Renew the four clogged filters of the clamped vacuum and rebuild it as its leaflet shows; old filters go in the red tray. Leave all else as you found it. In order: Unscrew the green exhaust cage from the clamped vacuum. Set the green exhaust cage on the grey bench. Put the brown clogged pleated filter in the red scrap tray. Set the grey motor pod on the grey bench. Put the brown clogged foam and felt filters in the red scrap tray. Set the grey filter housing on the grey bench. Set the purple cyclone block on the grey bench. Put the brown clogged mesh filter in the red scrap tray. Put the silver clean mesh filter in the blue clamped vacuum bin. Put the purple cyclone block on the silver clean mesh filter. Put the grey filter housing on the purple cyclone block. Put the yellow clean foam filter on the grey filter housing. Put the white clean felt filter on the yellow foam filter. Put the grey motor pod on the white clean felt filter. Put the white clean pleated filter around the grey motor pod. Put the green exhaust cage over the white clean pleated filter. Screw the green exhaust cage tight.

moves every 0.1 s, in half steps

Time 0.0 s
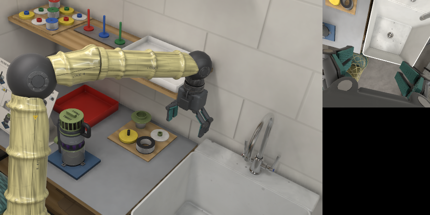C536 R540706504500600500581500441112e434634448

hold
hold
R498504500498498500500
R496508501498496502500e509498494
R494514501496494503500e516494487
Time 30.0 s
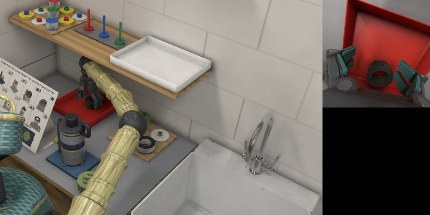C536 R437801658501600501421500562104e495750555

R482476395498530502500e577468459
R482474395498532502500e565466460
R481474395498532502494e557464459
R482470397498530502500e551464459
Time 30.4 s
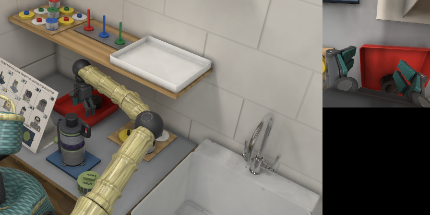C536 R433795634500600502438499579100e511742545

R482468397496530502490e543464461
R482464401496532502500e537462460
R480458405498532500496e531458460
R481442413498530500500e520452461
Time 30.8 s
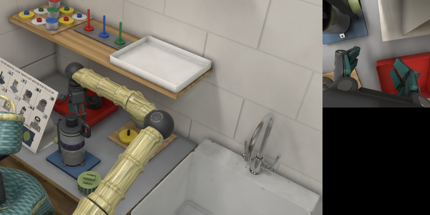C536 R429786613500600501459499591090e519733536

R483426425498530502496e512448463
R486412441498532502500e500444466
R487404455498532500496e492442469
R490400461498530500500e488442469
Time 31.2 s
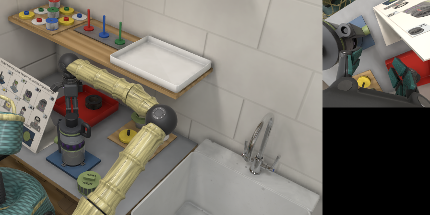C536 R426767601500600501481499598081e520720528

R495402458498530500495e492442463
R501414444498530500500e503448456
R506430432498530500500e513454449
R515456419498530500500e530464442
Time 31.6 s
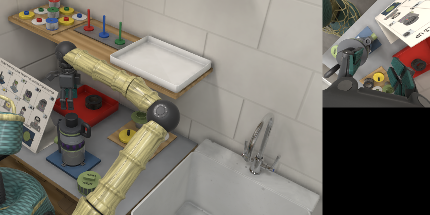C536 R426749587500600500504500600076e521708518

R522478407500528500500e542472434
R523496413500526500500e544482439
R520508431498522500500e535492452
R510514461
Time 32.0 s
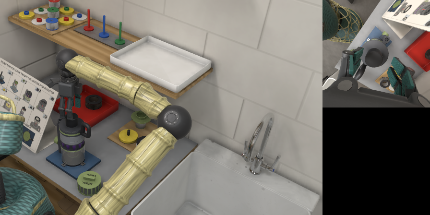C536 R431749570500600501522499598076e529704505

R503512488498504500500
R500508500
hold
hold
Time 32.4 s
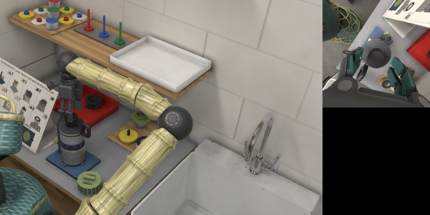C536 R431750570500600500523500597076e530704504

hold
R500514500500500500496
R502528500
R502536500
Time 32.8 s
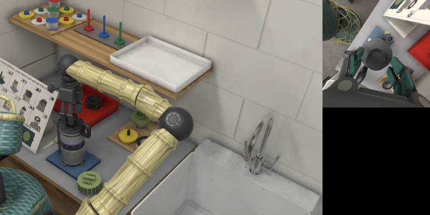C536 R432754570500600500523500597072e531705504

R500534500e507516508
R498530500
R500524500
hold
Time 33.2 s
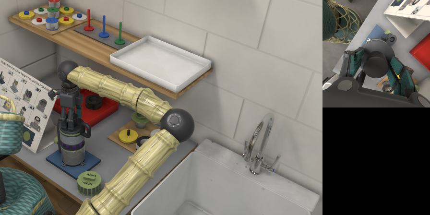C536 R431760570500600500523500597072e532708505

hold
R498500500500498500468
hold
R500500500500500500500
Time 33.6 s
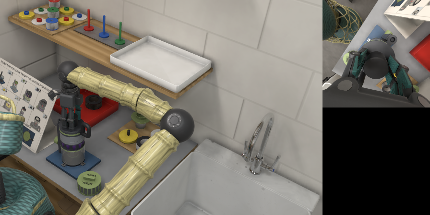C536 R431760570500600500522500597049e532708505

hold
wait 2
R500498500
R500488500
R500476500
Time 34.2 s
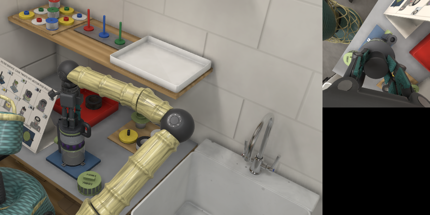C536 R432760570500600500523500597049e532708505

R498460500
R504452500500502500500e496488492
R536464498500506500500e517500477
R570478496500512500500e541510460
